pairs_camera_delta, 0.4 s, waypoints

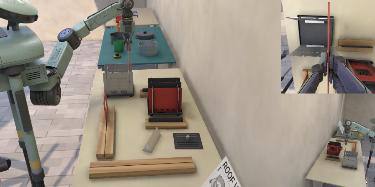R -71 -264 1705, 2 90 44, 100 -5 7, 2. Base. Camera 805, -2 -90 -45

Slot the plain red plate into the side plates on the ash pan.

position x=-1 y=-3 z=+10 rotation rx=+0.4 ry=+1.3 rz=+0.6 grip=-2 | base forward=+0 left=+0 turn_left=+0.0
